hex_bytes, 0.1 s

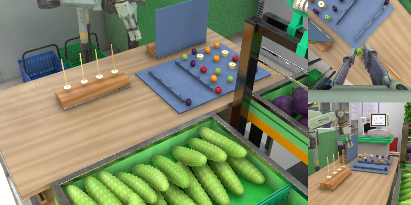R -80 718 1389, 28 96 -7, -26 0 -97, 21. Base. Camera 934, -1 61 79, 100 1 0

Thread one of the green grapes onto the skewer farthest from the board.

7259067777E281284CD77800800800
